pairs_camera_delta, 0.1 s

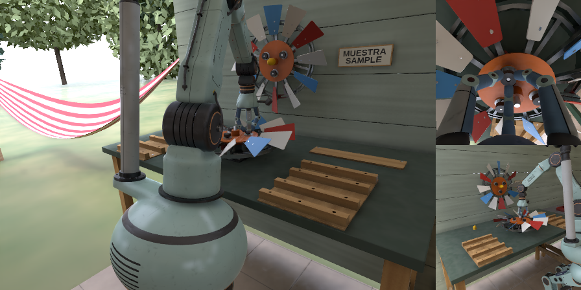R 126 -67 1102, 6 95 31, -87 21 -45, 22, tips 0 -18 146, 16 10 146, -17 10 146. Base. Camera 390, -6 -95 -31

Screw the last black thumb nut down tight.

position x=+0 y=+0 z=+0 rotation rx=+1.4 ry=+23.7 rz=+8.1 grip=-15 thumb thumb_x=+0 thumb_y=+22 thumb_z=-12 index index_x=-26 index_y=-17 index_z=-19 middle middle_x=+27 middle_y=-16 middle_z=-19 | base forward=+0 left=+0 turn_left=+0.0
